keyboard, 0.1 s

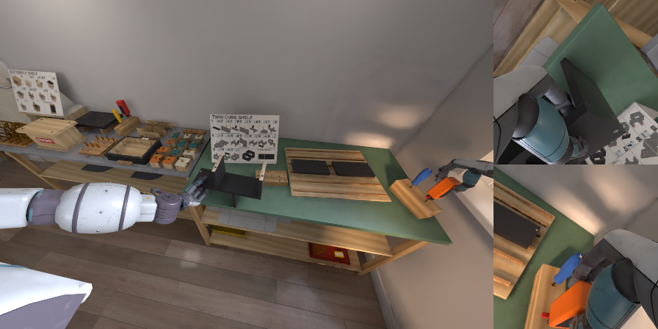R 851 554 440, 1 100 1, 16 -1 99, 37, tips 8 26 152, 31 80 154, 8 87 155. L -205 630 511, 42 -1 91, 0 -100 0, 10, tips 22 -40 154, 30 -70 155, 5 -70 155. Base. Camera 754, 0 71 71, 100 0 0

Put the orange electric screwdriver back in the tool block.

R> z2 thumb 0 -2 0 index 0 2 0 middle 0 1 0 L> x10
